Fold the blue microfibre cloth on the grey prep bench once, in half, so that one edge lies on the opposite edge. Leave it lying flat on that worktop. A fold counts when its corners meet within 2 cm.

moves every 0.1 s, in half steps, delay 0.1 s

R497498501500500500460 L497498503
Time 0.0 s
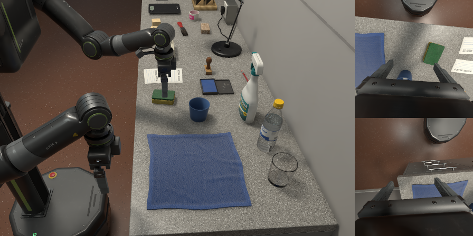C542 R458664370500600500493500600110e393634347 L492672481500600500493500600110e426639504

R506498502501504498460
R518496504500512494460
R528496505502516486500
R532496504505518478460
R530496504507520473460
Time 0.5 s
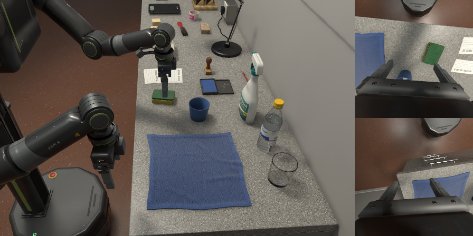C542 R463664371507600501502498600079e394635348 L492672481500600500493500600110e426639504

R527496502508518469460 L496498501
R525494502508518469500
R524496504508518469500
R528498505509518471500
R532502504512518475500
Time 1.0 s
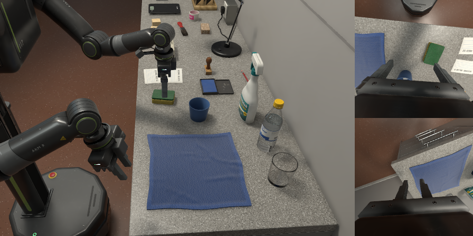C542 R471663371535593505518488598031e387631343 L492672481500600500493500600110e426639504

R535512503513522485500
R539524502513526500500
R537530504508524513500
R528530505505520525500
R517526506501518530500
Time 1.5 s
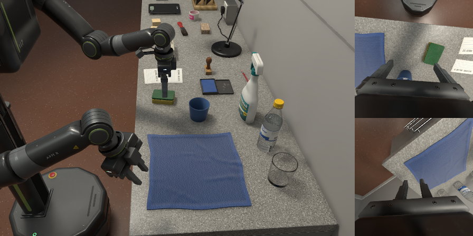C542 R482669371538592506539479590031e391639349 L492672481500600500493500600110e426639504

R511524504498518531500
R508524502498518531500
R508524502499518529500
R508526502498516527500
R505526504497516522500
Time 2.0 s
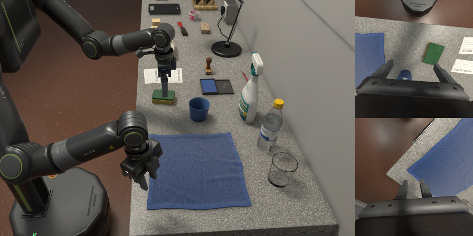C542 R486677371510599502558493581031e409645364 L492672481500600500493500600110e426639504

R503524503498516514500
R499520502498512508500
R497512501499508502500
R497504501500504500500
hold
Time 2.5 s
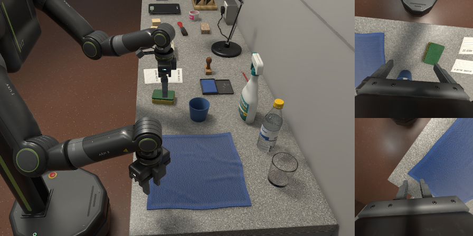C542 R487683372500600500567500574031e415646370 L492672481500600500493500600110e426639504

hold
hold
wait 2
R495494503
hold
R497496503
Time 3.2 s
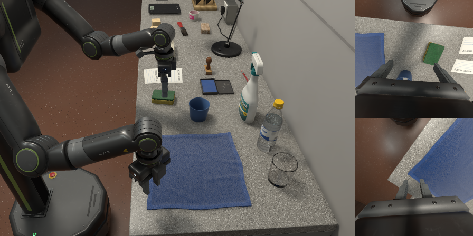C542 R487683372500600500567500574031e415646370 L492672481500600500493500600110e426639504

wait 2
R497508501
R497522501
R497534501
R497538501
R497538501
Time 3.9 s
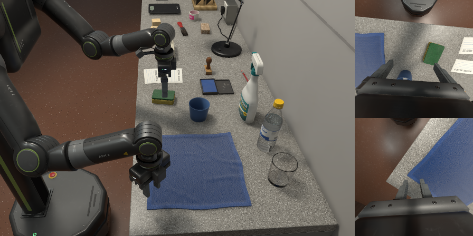C542 R487687372500600500567500574031e415647372 L492672481500600500493500600110e426639504

R499532502
R497522501
R497514501
R497508501
hold
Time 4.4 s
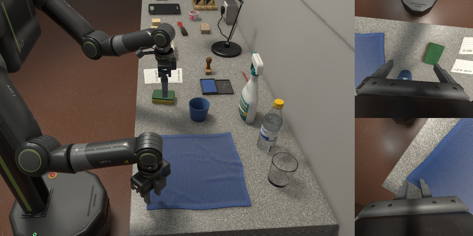C542 R487696372500600500567500574031e414650374 L492672481500600500493500600110e426639504

hold
R497496503
R497498503
R497510501
R496522499
R496526499
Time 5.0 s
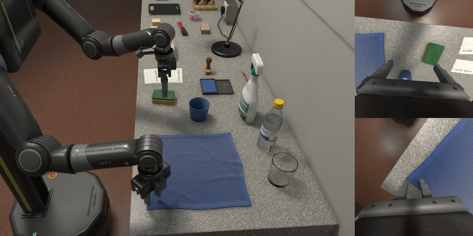C542 R487699371500600500567500574031e413651375 L492672481500600500493500600110e426639504

R497526501
R497522501
R497516501
R497510501
R497508501
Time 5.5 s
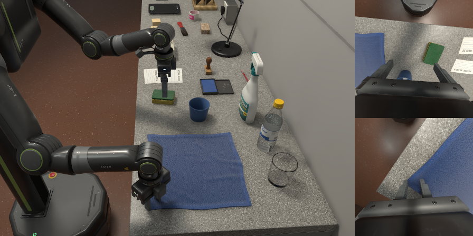C542 R487704371501600500567500574031e413651376 L492672481500600500493500600110e426639504

R497506501
R497504501
hold
hold
hold
R497506501500500500497
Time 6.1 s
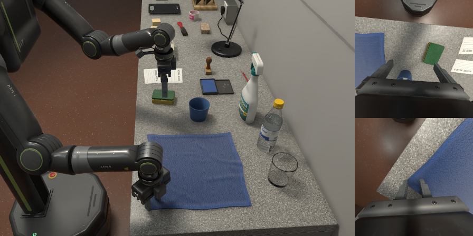C542 R487704371500600500567500574031e413651376 L492672481500600500493500600110e426639504

R501508503
R503508505500500500497
R502508507500500500497
R501508509499500502497
R503508509499500502497
R503508509500500500497
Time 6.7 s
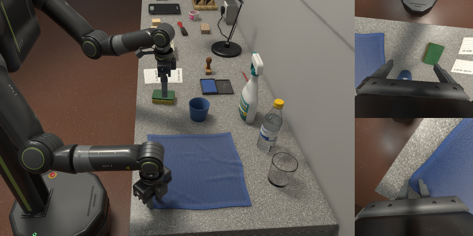C542 R488704372500600500567500575025e415651377 L492672481500600500493500600110e426639504

R503508509500500500497
R501508509500500500497
R501508509500500500497
R500508506500502500497
R496508505500502500497
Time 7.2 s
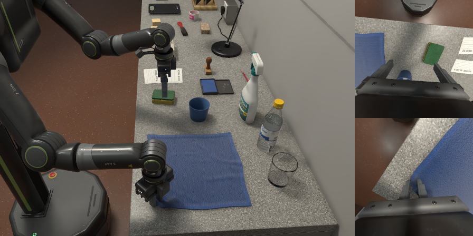C542 R489704373500600499567500575018e416651379 L492672481500600500493500600110e426639504

R497508503500500500497
R495508503502500501497
R495508503502500501497
R495508503499500502500
R494508500499500502497
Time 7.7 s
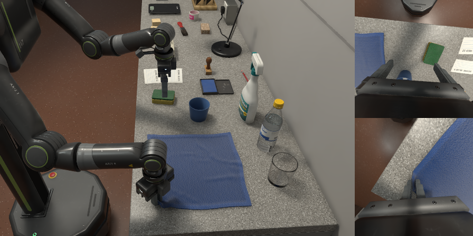C542 R490704374501600500567499574010e416651379 L492672481500600500493500600110e426639504

hold
R494508500499500502497
hold
hold
hold
R495488503500492500500
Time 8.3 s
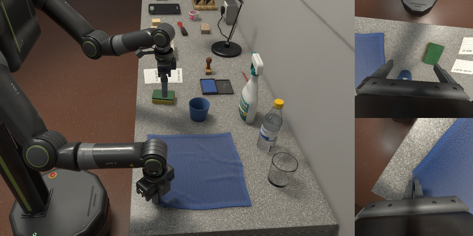C542 R490704374500600500567500575004e416651379 L492672481500600500493500600110e426639504

R494464504499482496506
R498442508497476489500
R498428514497472484500
R496430520495470482500
R498436520492470479500
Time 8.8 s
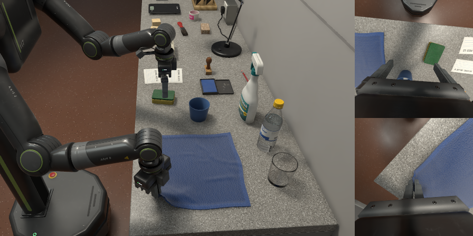C542 R490691376510600499550496586005e411651374 L492672481500600500493500600110e426639504

R498440527493472477500
R497440535493474477500
R495444541491476476500
R495452547489476475500
R493466553487474477500
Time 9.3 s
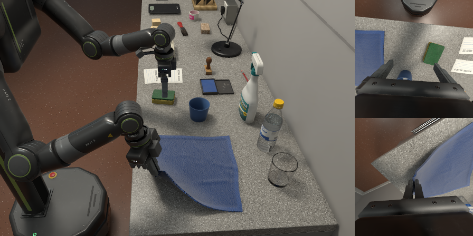C542 R489676383530595496528495596004e406653372 L492672481500600500493500600110e426639504

R494476557486472479500
R493484565485472482500
R493490573483472488500
R494494582483470494500
R493496586483468501500
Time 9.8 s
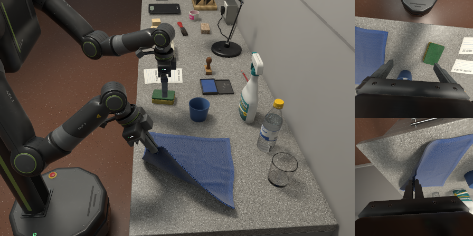C542 R488670402549587494499508600004e403664391 L492672481500600500493500600110e426639504

R494504584483468507500
R493514580484470510500
R492528575484470511500
R492538571485468514500
R493544567485468514500
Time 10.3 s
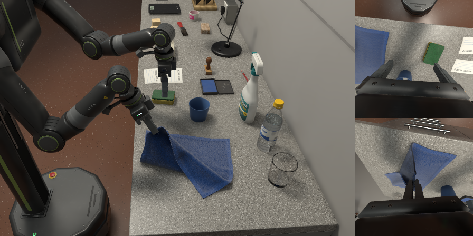C542 R487675424543590494469521593004e404668418 L492672481500600500493500600110e426639504

R492550563487468515500
R492558556487468513500
R490562549488470511500
R491558533489472509500
R494552519492474506500
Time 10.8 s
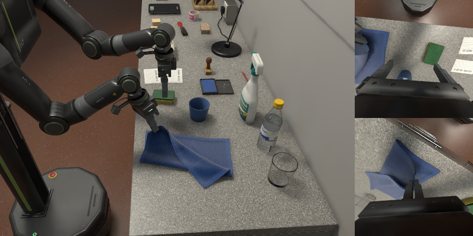C542 R485691439533594494440526576004e400669433 L492672481500600500493500600110e426639504

R495542509495482503500
R494532504496488501500
R496516501497492501500
R497502501
hold
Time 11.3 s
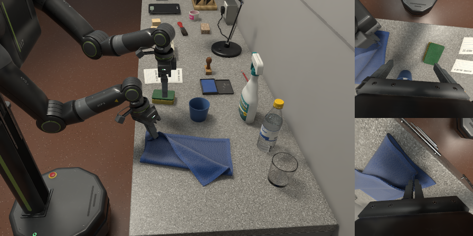C542 R485700441531595494430527566004e398670433 L492672481500600500493500600110e426639504

hold
hold
R495490503504504501500
R492484506506508506500
R491486508511514512500
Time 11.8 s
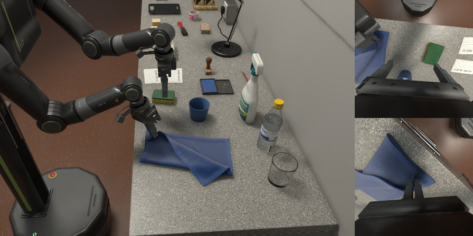C542 R484698441529595496432524569004e399669433 L492672481500600500493500600110e426639504

R489492509513516513500
R489500509513514513500
R491504508510512514500
R492508506509510511500
R492510506506508506500
